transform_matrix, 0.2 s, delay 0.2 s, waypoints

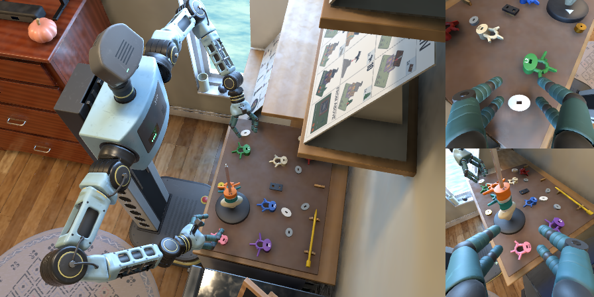R 337 -230 931, 38 66 -64, 86 -50 0, 59, tips 19 -38 131, 19 37 131, -19 37 131, -19 -37 131. L 353 246 815, 34 -55 -76, -85 -52 0, 54, tips 19 35 131, 19 -35 131, -19 -35 132, -19 35 131. Base. Camera 589 -631 2257, -19 47 -87, 97 24 -8
right matrix: 0.327 0.863 0.384 0.337 0.554 -0.505 0.662 -0.230 0.765 -0.003 -0.644 0.931; gripper: 0.059; thumb: 0.019 -0.038 0.131; index: 0.019 0.037 0.131; middle: -0.019 0.037 0.131; ring: -0.019 -0.037 0.131
left matrix: 0.400 -0.851 0.340 0.353 -0.652 -0.524 -0.548 0.246 0.645 -0.003 -0.765 0.815; gripper: 0.054; thumb: 0.019 0.035 0.131; index: 0.019 -0.035 0.131; middle: -0.019 -0.035 0.132; ring: -0.019 0.035 0.131
base: 0.000 0.000 0.000

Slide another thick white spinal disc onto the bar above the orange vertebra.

right matrix: 0.327 0.863 0.385 0.337 0.554 -0.505 0.662 -0.229 0.766 -0.004 -0.643 0.931; thumb: 0.019 -0.037 0.131
left matrix: 0.400 -0.851 0.341 0.353 -0.653 -0.525 -0.545 0.247 0.643 -0.004 -0.766 0.798; ring: -0.019 0.036 0.131
